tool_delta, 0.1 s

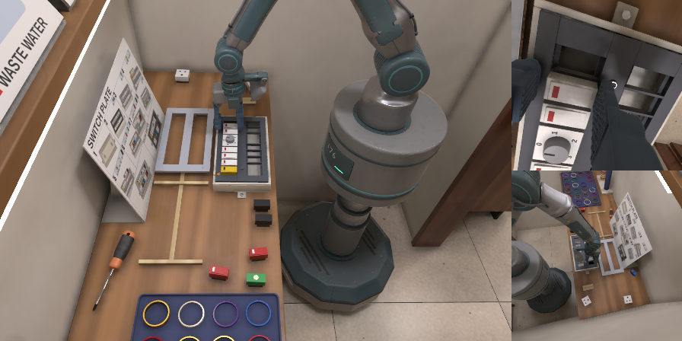R -26 821 882, 9 100 0, 100 -9 2, 52. Base. Camera 1731, 3 76 65, 100 -4 0

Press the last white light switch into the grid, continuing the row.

R499502487 B500500500
